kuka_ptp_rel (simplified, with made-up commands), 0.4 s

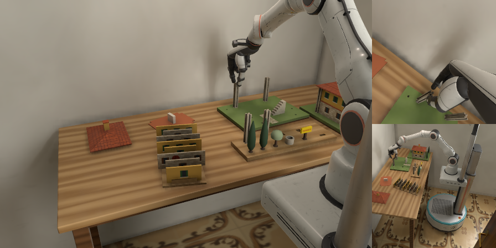R joints 11 42 74 9 32 -35, 837 -103 149, 1 -1 -100, 100 5 1, 10, tips 21 44 177, 22 89 178, 9 62 102, -14 57 93, -30 56 84. Torso joints 529. Base. Camera -329 565 621, 84 -30 -46, -35 -94 -3

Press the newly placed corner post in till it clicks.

PTP_REL {A1 0.04, A2 -0.70, A3 -0.62, A4 -1.07, A5 1.49, A6 0.35}
GRIP(9.9)
SET_middle({middle_x 0.2, middle_y 0.0, middle_z 2.3})
SET_ring({ring_x 0.0, ring_y 0.4, ring_z 1.4})
